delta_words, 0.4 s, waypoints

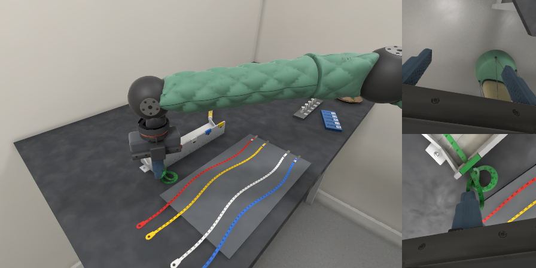R -96 404 422, 0 100 1, 95 -1 31, 0. L -109 207 -18, 0 100 0, 77 0 63, 110. Camera 442, 2 56 83, 100 -3 0

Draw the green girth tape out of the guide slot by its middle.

R right 36 up 32 near 44 tipaway 0 L up 1
